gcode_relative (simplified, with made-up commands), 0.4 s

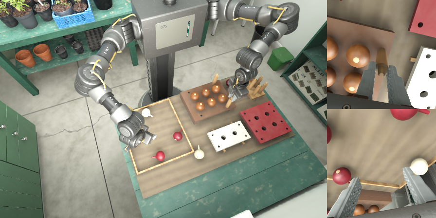R 533 -302 133, -32 39 -86, -78 -63 0, 68. L 511 194 154, 0 1 -100, 100 1 0, 19. Base. Camera 910 -359 1068, -45 17 -88, 36 93 0

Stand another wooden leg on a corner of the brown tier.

T2 G91 G1 X-0.4 Y3.7 Z19.6 A-0.1 B-0.2 C-0.2 S19.3
